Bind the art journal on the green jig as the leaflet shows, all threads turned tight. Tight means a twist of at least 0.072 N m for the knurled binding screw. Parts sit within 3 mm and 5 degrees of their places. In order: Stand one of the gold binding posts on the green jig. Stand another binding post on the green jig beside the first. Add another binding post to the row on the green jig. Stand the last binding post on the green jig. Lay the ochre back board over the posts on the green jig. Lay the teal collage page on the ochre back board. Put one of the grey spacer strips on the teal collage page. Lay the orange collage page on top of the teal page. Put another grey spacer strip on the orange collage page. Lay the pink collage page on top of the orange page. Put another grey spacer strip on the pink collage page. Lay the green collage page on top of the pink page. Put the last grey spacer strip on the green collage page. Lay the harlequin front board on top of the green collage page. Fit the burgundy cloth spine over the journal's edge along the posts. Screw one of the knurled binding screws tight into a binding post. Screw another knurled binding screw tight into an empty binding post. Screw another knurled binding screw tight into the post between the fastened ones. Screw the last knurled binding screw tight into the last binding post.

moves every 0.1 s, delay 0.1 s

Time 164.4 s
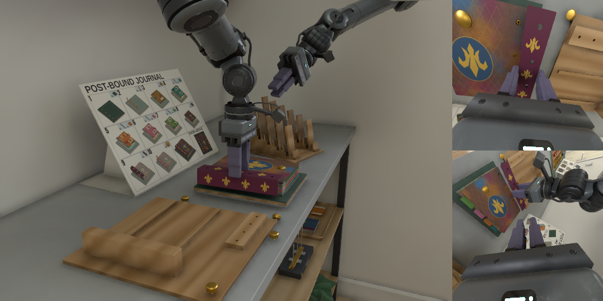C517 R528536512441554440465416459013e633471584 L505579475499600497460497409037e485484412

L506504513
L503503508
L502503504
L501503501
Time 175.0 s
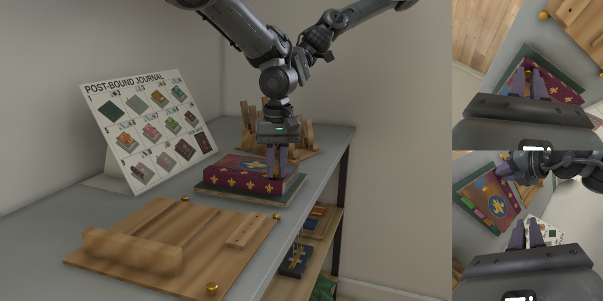C517 R528536512441554440465416459013e633471584 L527579473501600500402500519016e484473424

L500501500500555500500
L500501500500555500500e501481516
L500501500500555500500
L500501500500555500500e502490509
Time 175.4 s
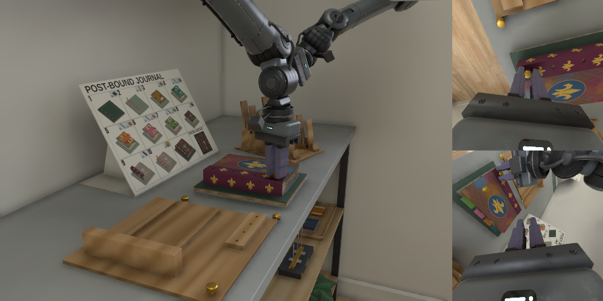C517 R528536512441554440465416459013e633471584 L527579473501600500440501580016e484466430

L500500500501555500500e501498502
L500500500501555500500e500498501
L500500500501555500500e500501499
L500500500500556501500e500504498
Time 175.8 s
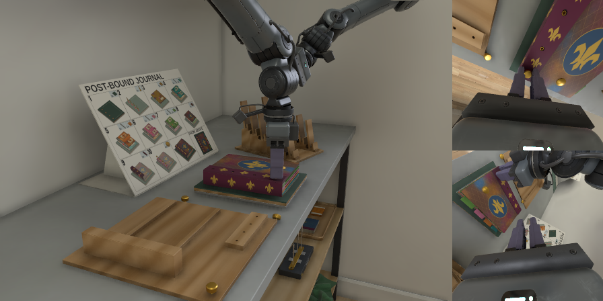C517 R528536512441554440465416459013e633471584 L527579472501600500532500595016e485464432

L499501501501555501500e501499502
L499501501501555500500e500498501
L500500500500556500500e499501498
L500500500500556500500e500500500
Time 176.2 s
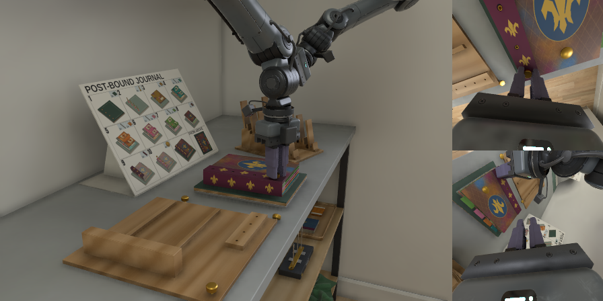C517 R528536512441554440465416459013e633471584 L527579472500600500588500548017e485463432

L500500500500555500500e500501499
L500500500500555500500e499501498
L500500500500555500500e499498500
L500500500500556500500e500499501
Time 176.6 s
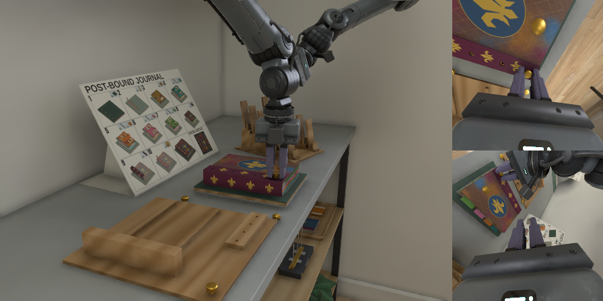C517 R528536512441554440465416459013e633471584 L527579472500600500594500466017e485464432

L500500501500556500500e500500500
L500500501500555500500e501499502
L500500500500555500500e500501499
L500500500501553500510
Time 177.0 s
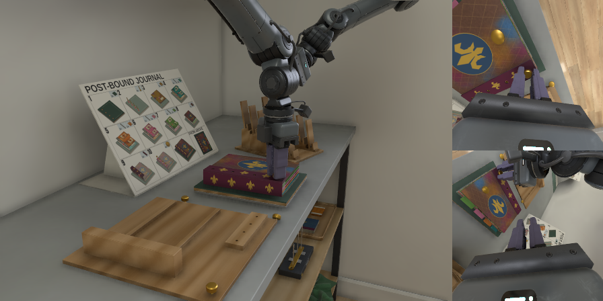C517 R528536512441554440465416459013e633471584 L527579472500600500536500407017e485463432

L500500500501543500507
L500500501500530500500
L500500501500515500500
L500500501500505500500
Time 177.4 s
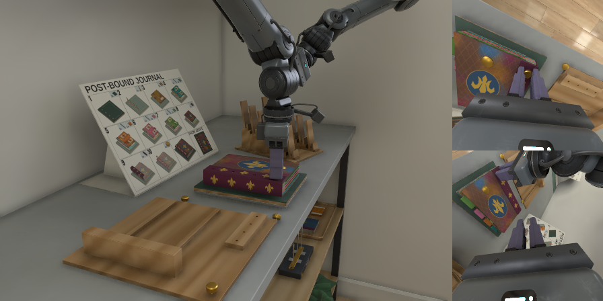C517 R528536512441554440465416459013e633471584 L527579473500600500479500402023e485460435

hold
hold
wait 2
L500500500500486500500
L500500500500470500500
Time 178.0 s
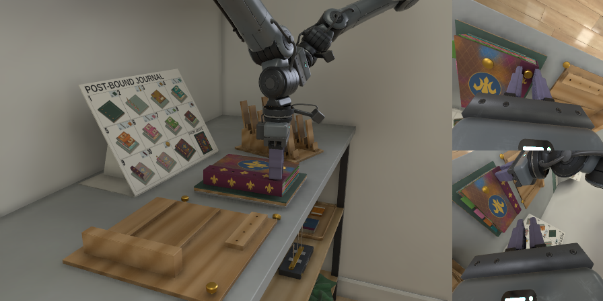C517 R528536512441554440465416459013e633471584 L527579473500600500480500402024e485460435

L500500500500456500500
L500500499500447500500
L500501499500443500500
L500501500500442500500
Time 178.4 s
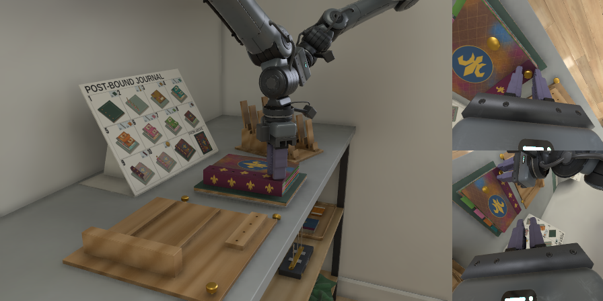C517 R528536512441554440465416459013e633471584 L527579473500600500539500408024e484466430

L500500501500442500500
L500500500500442500500
L500500500500442500500
L500500500500442500500
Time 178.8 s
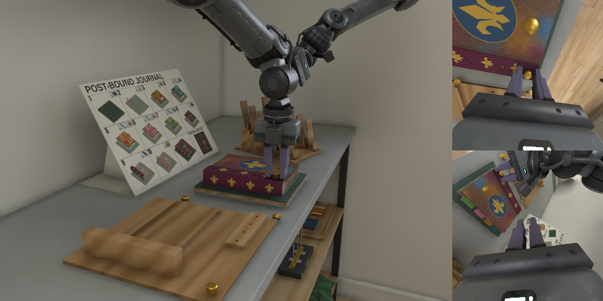C517 R528536512441554440465416459013e633471584 L527579473500600500596500473024e484475423

L500500500499441500500
L500500500499442500500
L500500500500442501500e505513493
L500501500500442501500e501504498
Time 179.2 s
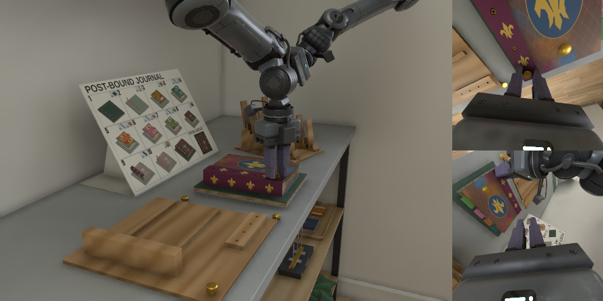C517 R528536512441554440465416459013e633471584 L527579473501600500581500559024e486483417

L500500501500442500500e500500501
L500500501500442500500e500500500
L501500500500442500500e500499501
L501500500500442500500e500501500
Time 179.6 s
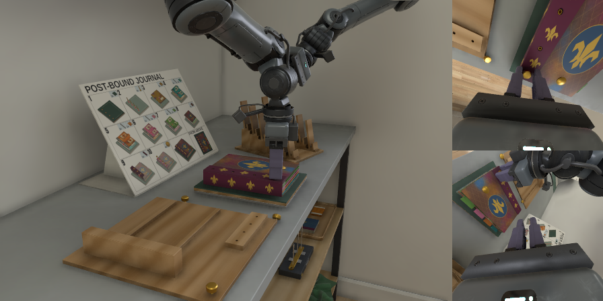C517 R528536512441554440465416459013e633471584 L526579473500600500505500600024e487484416

L500500500500442500500e499499501
L500500500500442499500e500499500
L500500500500442499500e500499500
L500500500499441500500e501502499
